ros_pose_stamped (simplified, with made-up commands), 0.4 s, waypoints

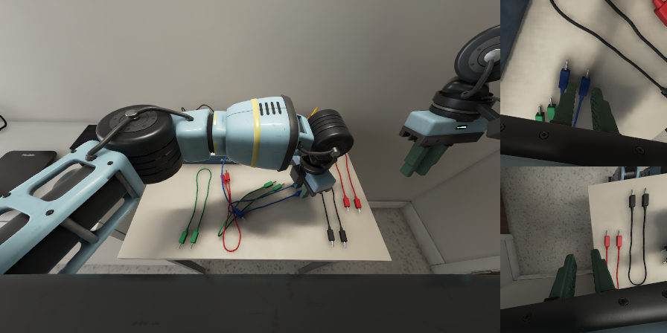R 415 -350 958, -29 -3 -96, -9 100 0, 22. L 437 -143 828, 0 -1 -100, -94 -33 0, 22. Base. Head 0 54. Camera 200 0 1263, 59 0 -81, 0 -100 0
right_pose: {position: {x: 0.4153, y: -0.3501, z: 0.9581}, orientation: {x: 0.046, y: -0.988, z: 0.009, w: 0.149}}
right_gripper: {position: 0.0217}
left_pose: {position: {x: 0.4369, y: -0.1434, z: 0.8278}, orientation: {x: 0.816, y: -0.578, z: 0.003, w: 0.004}}
left_gripper: {position: 0.0217}
base: {forward: 0.0000, left: 0.0000, turn_left: 0.000}
head: {pan: 0.001, tilt: 0.942}

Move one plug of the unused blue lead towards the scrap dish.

right_pose: {position: {x: 0.4150, y: -0.3503, z: 0.9578}, orientation: {x: 0.046, y: -0.988, z: 0.009, w: 0.149}}
left_pose: {position: {x: 0.4367, y: -0.1433, z: 0.8130}, orientation: {x: 0.815, y: -0.580, z: 0.003, w: 0.003}}
